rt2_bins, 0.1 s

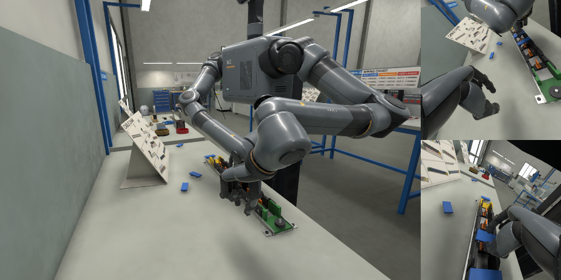R 193 53 55, 10 -27 -96, -44 -87 20, 8, tips 17 29 123, 25 64 124, 6 45 64, -14 43 57. L 385 353 120, 1 -4 -100, -16 99 -4, 12, tips 17 -26 123, 25 -66 125, 6 -44 75, -13 -40 67. Base. Camera 657 702 410, -47 -84 -27, -87 49 -3

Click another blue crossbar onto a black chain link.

0 128 128 128 128 131 127 255 128 128 128 128 128 128 128 128 128 128 128 128 128 128 128 128 128 128 222 128 128 128 128 128 128 128 128 128 128 128 128 128 128 128
